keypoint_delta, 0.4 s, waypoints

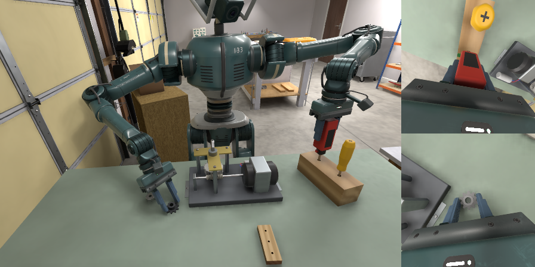R -128 504 455, 37 86 -35, -68 0 -73, 38. L 383 357 578, 1 100 -1, -97 0 -26, 42. Base. Camera 526, -3 49 87, 100 6 0

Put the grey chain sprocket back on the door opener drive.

R500500500474500472526500527 L500502501509501502490501497 B500500500
